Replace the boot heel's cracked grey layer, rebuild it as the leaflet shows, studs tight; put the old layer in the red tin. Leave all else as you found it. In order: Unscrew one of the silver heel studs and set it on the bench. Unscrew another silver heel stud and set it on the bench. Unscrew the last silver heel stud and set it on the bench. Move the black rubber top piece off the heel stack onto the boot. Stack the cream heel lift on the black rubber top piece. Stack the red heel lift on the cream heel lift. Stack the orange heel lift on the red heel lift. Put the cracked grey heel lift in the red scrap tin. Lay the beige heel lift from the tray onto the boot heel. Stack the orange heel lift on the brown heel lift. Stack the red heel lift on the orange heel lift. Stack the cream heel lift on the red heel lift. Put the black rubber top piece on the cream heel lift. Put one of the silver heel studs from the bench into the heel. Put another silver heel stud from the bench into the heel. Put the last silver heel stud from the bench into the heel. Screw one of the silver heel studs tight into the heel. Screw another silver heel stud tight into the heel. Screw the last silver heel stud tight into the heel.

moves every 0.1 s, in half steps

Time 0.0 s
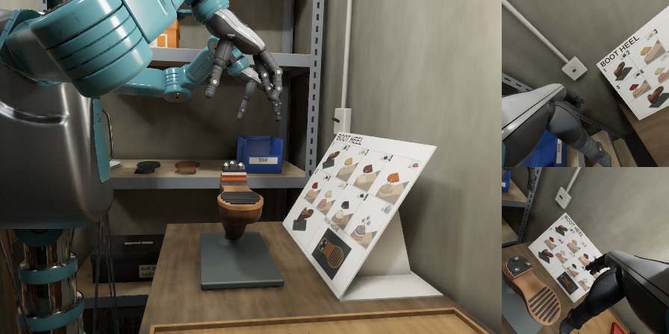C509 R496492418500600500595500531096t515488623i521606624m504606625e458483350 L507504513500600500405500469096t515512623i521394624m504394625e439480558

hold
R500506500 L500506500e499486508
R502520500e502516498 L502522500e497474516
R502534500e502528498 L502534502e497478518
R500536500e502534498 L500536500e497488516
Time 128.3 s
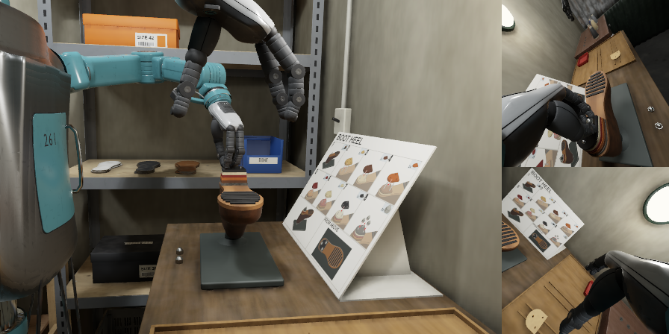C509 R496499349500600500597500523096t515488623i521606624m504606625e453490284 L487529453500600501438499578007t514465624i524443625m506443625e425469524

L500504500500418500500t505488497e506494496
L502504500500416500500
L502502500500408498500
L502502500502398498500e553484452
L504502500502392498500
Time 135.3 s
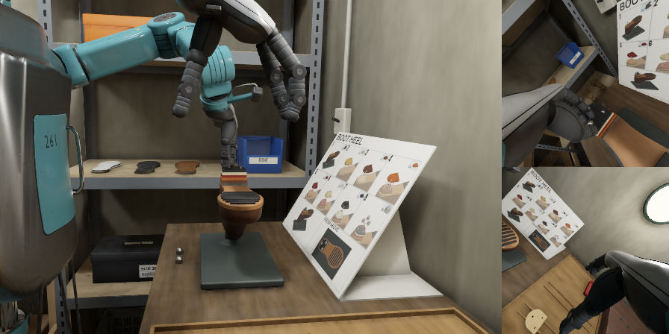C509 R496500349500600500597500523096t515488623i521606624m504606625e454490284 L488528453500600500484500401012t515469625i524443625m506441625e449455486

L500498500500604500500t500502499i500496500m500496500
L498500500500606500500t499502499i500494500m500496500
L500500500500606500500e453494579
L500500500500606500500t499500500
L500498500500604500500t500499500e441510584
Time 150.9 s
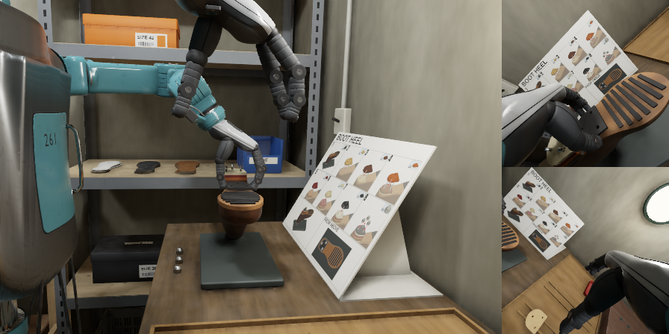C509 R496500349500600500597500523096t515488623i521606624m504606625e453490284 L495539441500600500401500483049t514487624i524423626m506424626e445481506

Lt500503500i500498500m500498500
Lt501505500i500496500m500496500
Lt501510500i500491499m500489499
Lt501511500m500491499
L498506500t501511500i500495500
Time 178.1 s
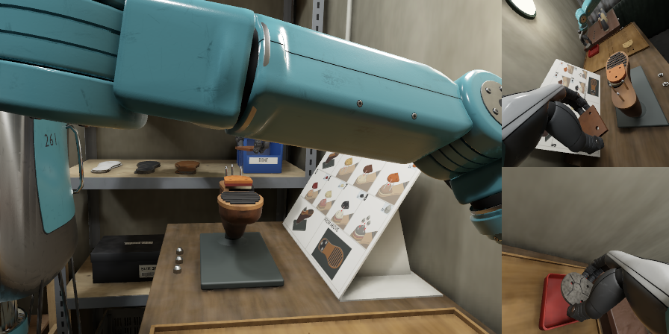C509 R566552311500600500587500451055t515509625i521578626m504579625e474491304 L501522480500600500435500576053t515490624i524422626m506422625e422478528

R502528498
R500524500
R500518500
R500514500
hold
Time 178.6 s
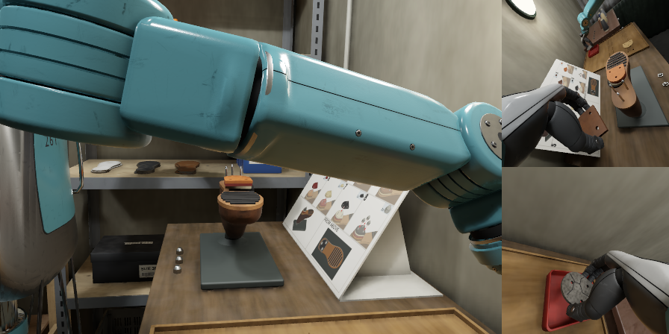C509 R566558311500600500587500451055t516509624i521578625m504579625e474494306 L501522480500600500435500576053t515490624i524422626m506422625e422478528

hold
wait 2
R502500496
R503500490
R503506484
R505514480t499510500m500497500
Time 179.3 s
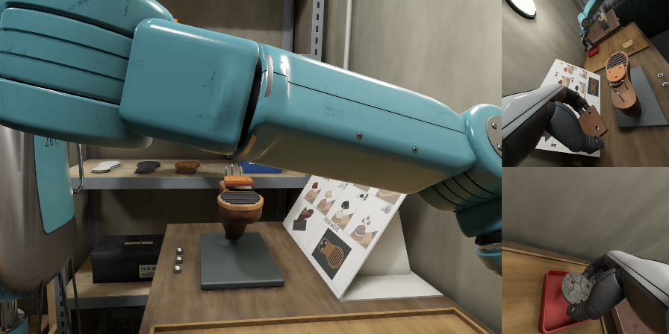C509 R566558310500600500587500451055t516509624i521578625m504579625e475494306 L501522480500600500435500576053t515490624i524422626m506422625e422478528

R505526482
R503534488
R501536492500498498500
R502532496
R500528500
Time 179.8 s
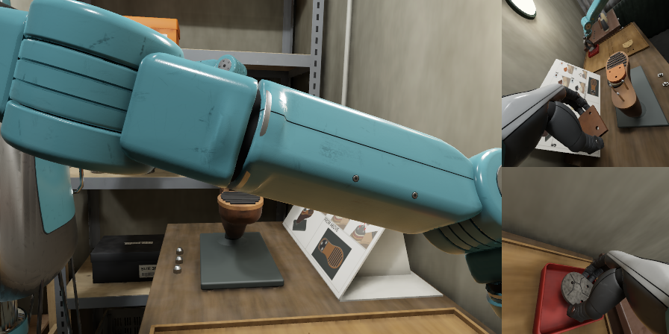C509 R567566306500600500587500452055t515509624i521578625m504579625e475499309 L501522480500600500435500576053t515490624i524422626m506422625e422478528

R500526500
R500526500
R500524500
R500520500
R500514498t501508500i500495500
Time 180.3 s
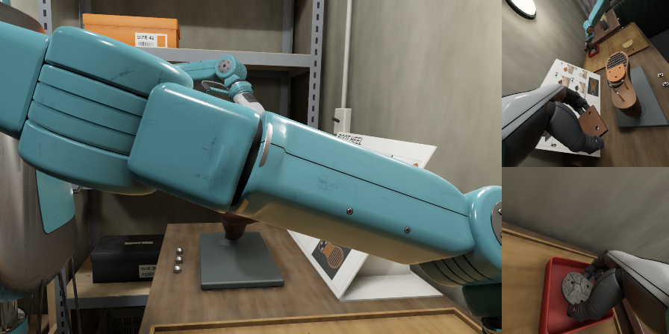C509 R567572306500600500587500452055t515509624i521578625m504579625e476502312 L501522480500600500435500576053t515490624i524422626m506422625e422478528

Rt500503500i500498500m500499500
Rt500499500i500501500m500501500
Rt500499500i500502500m500502500
R500502500t500499500i500502500m500503500
Rt500498500i500503500m500503500
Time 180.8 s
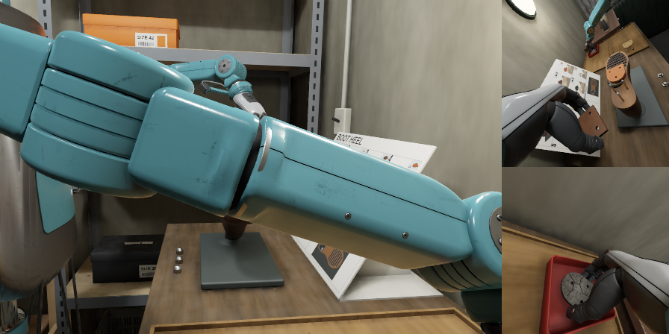C509 R567573306501600500587499452058t515507624i521579625m504580625e476502312 L501522480500600500435500576053t515490624i524422626m506422625e422478528

Rt500496500i500505500m500505500
Ri500505500m500505500
Rt500498500i500505500m500505501
Rt500501500
Rt500502500i500501500
Ri500499500
Ri500498500m500502500
hold
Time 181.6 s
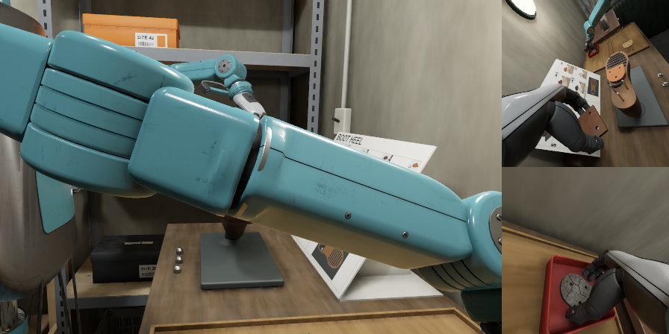C509 R567573306501600500587499452065t515505624i521585625m504585625e476502312 L501522480500600500435500576053t515490624i524422626m506422625e422478528

hold
R500496500
R500490500
R500478500t500501500i500502500m500502500
R500470500m500501500
R498464500i500502500
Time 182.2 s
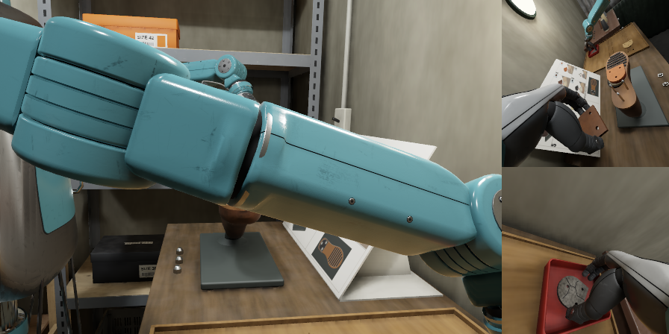C509 R567570306501600500587499452066t515505624i521585626m504587625e476500310 L501522480500600500435500576053t515490624i524422626m506422625e422478528

R494464504500498502500t500498500i500505500m500503500 Li499506499m501505499
R479470509500494502500i500504500
R463476518500490500500
R444482526500486500500
R430486533500484500500
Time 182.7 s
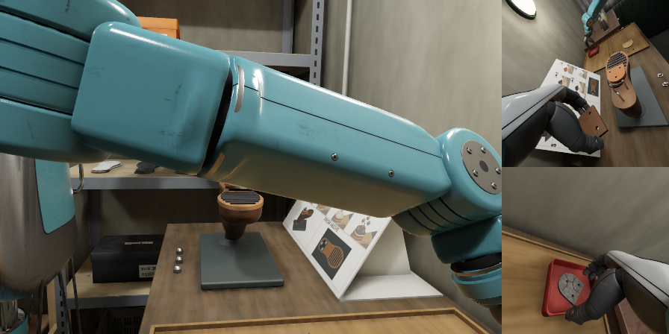C509 R562562309501600500590499456071t515504624i521590626m504590625e469495299 L501522480500600500435500576053t515490624i524422625m507422625e422478528

R420490537500480500500
R411492542500478502500
R405494544502478502500
R403496544502476502500
R405498546500476502500
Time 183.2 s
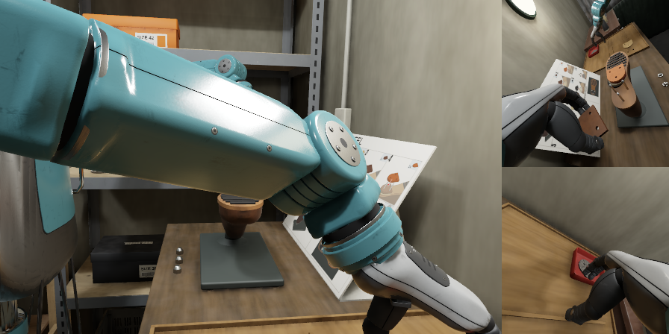C509 R536559321501600500597499476072t515504624i521590626m504590625e454491285 L501522480500600500435500576053t515490624i524422625m507422625e422478528

R405498546500476502500
R403500546500476502500
R403502544500478502500
R407504544502478502500
R411504542502478502500
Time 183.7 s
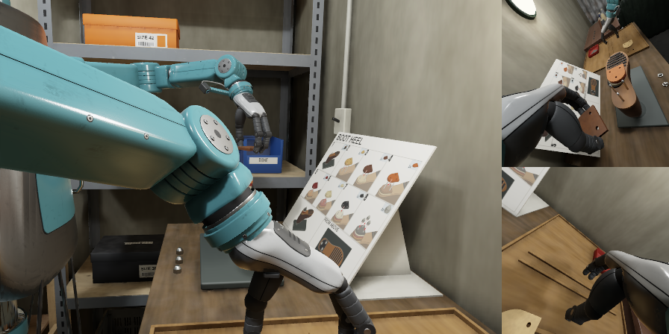C509 R511559333501600500600499497072t515504624i521590626m504590625e443489278 L501522480500600500435500576053t515490624i524422625m507422625e422478528

R420504539500480502500
R430506535500482502500
R444508528500486502500
R455508521500490502500
R469512514500492502500
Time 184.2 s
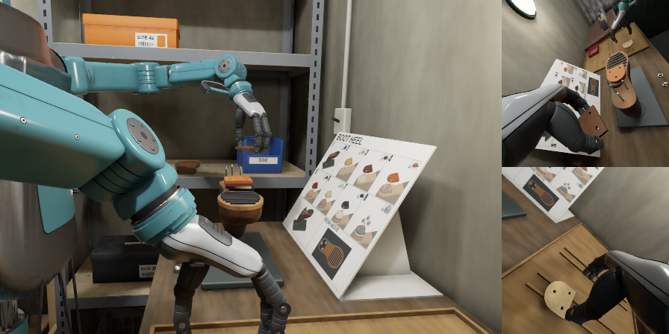C509 R493560341501600500599499511072t515504624i521590626m504590625e438488275 L501522480500600500435500576053t515490624i524422625m507422625e422478528

R482516507
R492516503
R498514500
R500508500
hold
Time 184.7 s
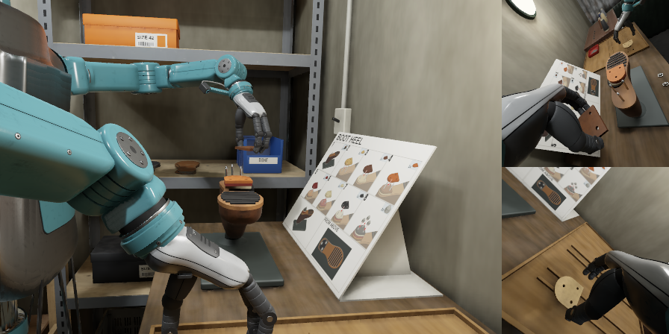C509 R491564342500600500599500513072t515504624i521590626m504590625e438489276 L501522480500600500435500576053t515490624i524422625m507422625e422478528

hold
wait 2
R504502502500498500500t501503500i500499500m500499500
R506506504t501507500i500496500m500498500
R504514504t500502500i500499500m500499500
R502522502500498500500t500498500i500501500
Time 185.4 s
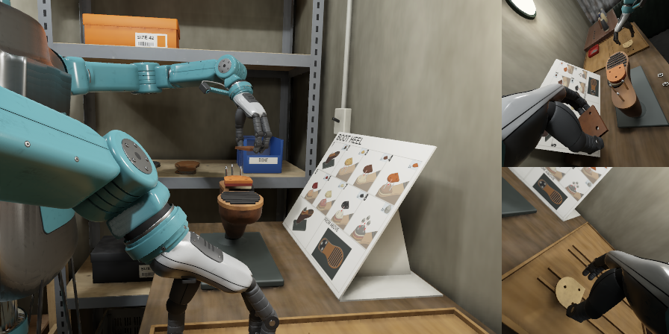C509 R492566343500600500599500514066t515508625i521588626m504589625e439490276 L501522480500600500435500576053t515490624i524422625m507422625e422478528

R502526500
R500526500i500501500
R500524500
R500524500t500502500i500498500m500497500
R500518500t500504500i500496500m500495500e510502505
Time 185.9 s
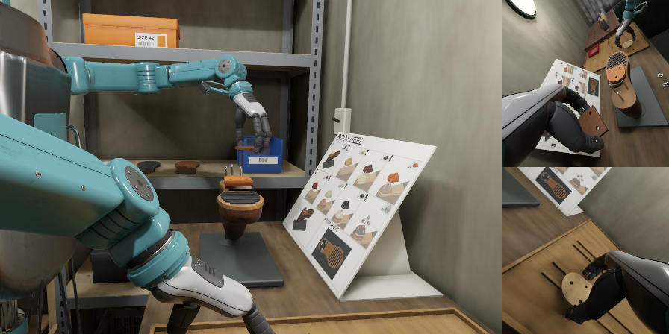C509 R492573343500600500599500515068t515506625i521588626m504588625e441492277 L501522480500600500435500576053t515490624i524422625m507422625e422478528

R500510500t500504500i500496500m500495500 Lt502488499m499505499
R502504500t500504500i500496500m500495500
Rt500504500i500496500m500495500
Rt500504500i500495500m500495500
Rt500499500i500495500m500499500
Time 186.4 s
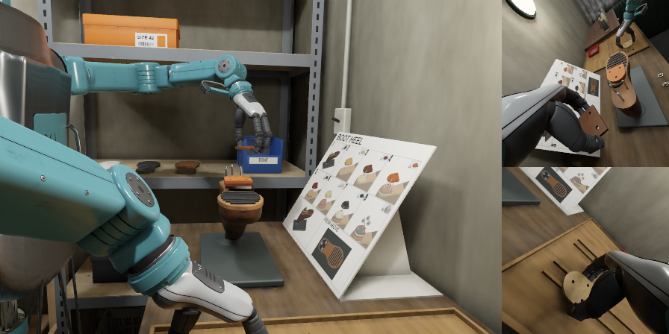C509 R492573343500600500599500515057t515510625i521582626m504581626e443492278 L501522480500600500435500576053t517490624i524422625m507422625e422478528

Ri500495500
Rt500503500i500499500m500499500 Lt499489499
Rt500509499i500498499m500497499
R500494500t501514499i500496499m500496499
R500488500t501511499i500494499
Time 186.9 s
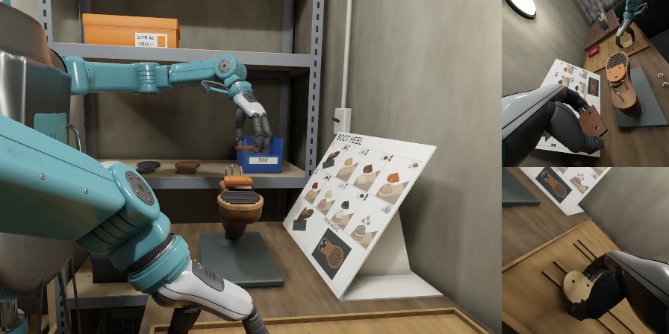C509 R492573343500600500599500515055t515511624i521581625m504581625e442492278 L501522480500600500435500576053t515490624i524422625m507422625e422478528

R500480500t500511499i500492499m500494499
R500474500
R502464502i499493500
R504456506
R509446513
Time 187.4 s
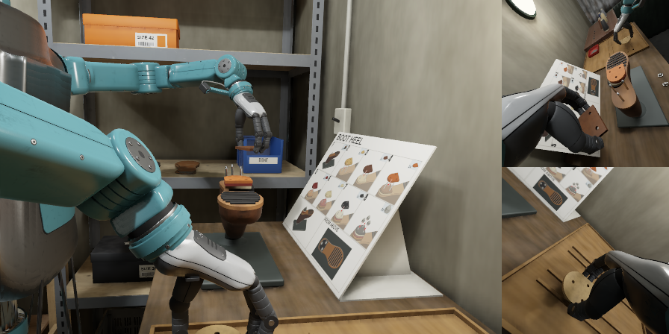C509 R493565343500600500599500515055t515511624i521580625m504580625e440490277 L501522480500600500435500576053t515490624i524422625m507422625e422478528

R514438523
R518432537
R519428551
R514428567
R507432580e579492547
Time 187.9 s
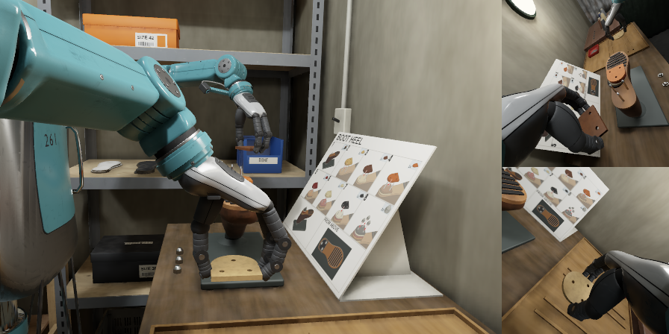C509 R497545357500600500599500515055t515511624i521580625m504580625e449489281 L501522480500600500435500576053t515490624i524422625m507422625e422478528

R502438588e588488560
R498446592e591486576
R492456597
R490462601
R489466603
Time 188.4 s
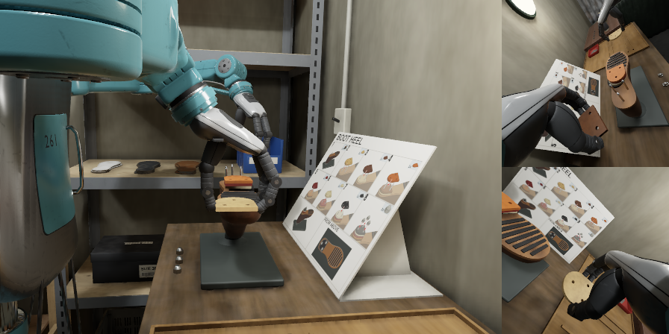C509 R495532382500600500599500515055t515511624i521580625m504580625e472485302 L501522480500600500435500576053t515490624i524422625m507422625e422479528

R489470603
R491474605
R491478605
R491482605
R493484607
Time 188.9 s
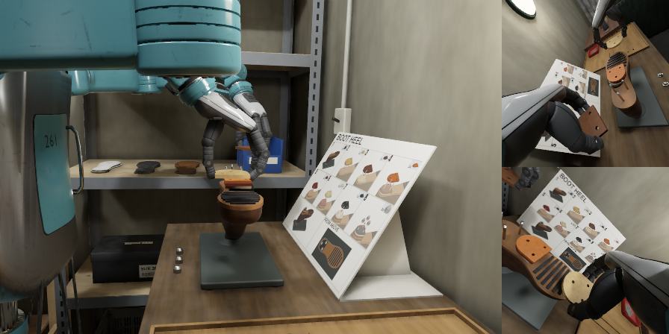C509 R492526410500600500599500515055t515511624i521580625m504580625e485482332 L501522480500600500435500576053t515490624i524422625m507422625e422479528

R495486607
R495490607e499464608
R495494607502500498500e491464605
R497496602502502498500
R498502594
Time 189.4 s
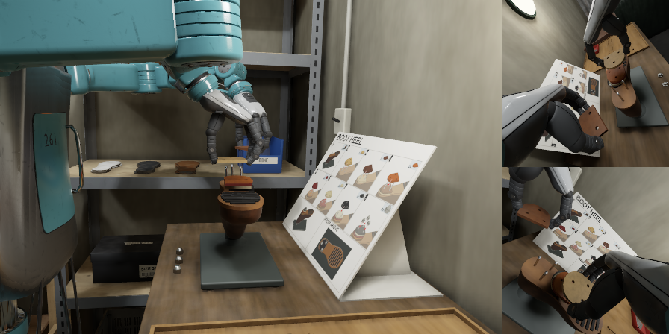C509 R491524438500600500599500514055t515511624i521580625m504580625e485476361 L501522480500600500435500576053t515490624i524422625m507422625e422478528

R501504584
R501506572
R500506560
R501510544
R502512532
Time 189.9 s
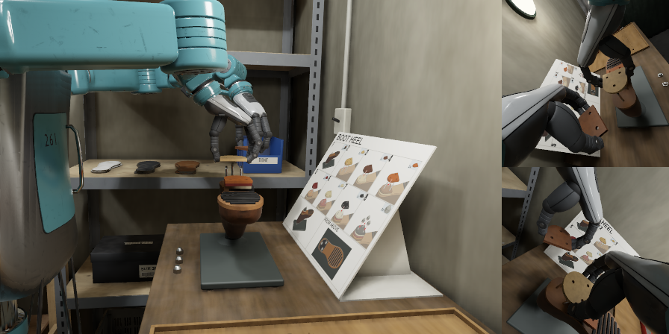C509 R491526454500600500599500514055t515511624i521580625m504580625e480477378 L501522480500600500435500576053t515490624i524422625m507422625e422478528

R501512518
R500508506
R500504500
R500502500
hold
hold
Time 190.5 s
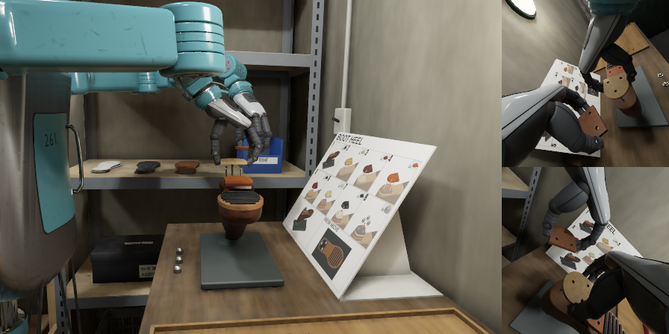C509 R491528456500600500599500514055t515511624i521580625m504580625e479478380 L501522480500600500435500576053t515490624i524422625m507422625e422478528

R502500500
R502502500
R502504500
R500506500
R500506500
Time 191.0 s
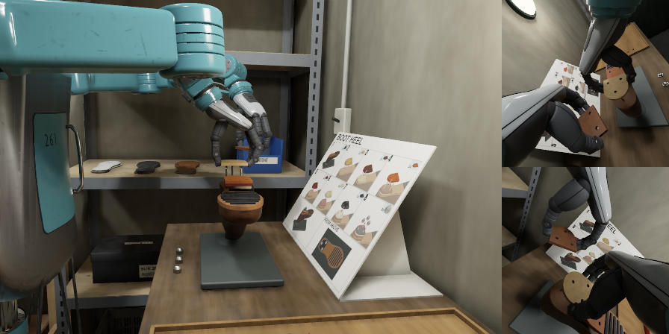C509 R491528456500600500599500514055t515511624i521580625m504580625e479478380 L501522480500600500435500576053t515490624i524422625m507422625e422478528

R500508500
R500508500
R500508500
hold
hold
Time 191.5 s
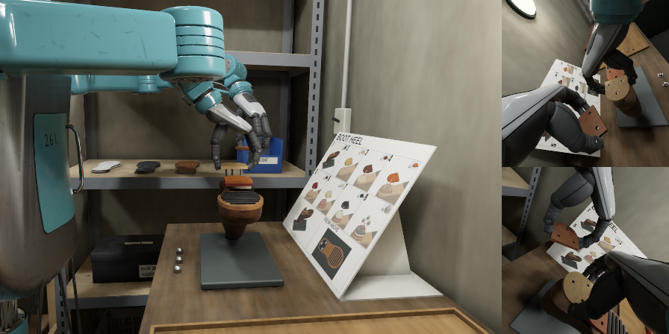C509 R491530456500600500599500514055t515511624i521580625m504580625e479479380 L501522480500600500435500576053t515490624i524422625m507422625e422478528

hold
R500504498
R500510500
R500516500
R500520500
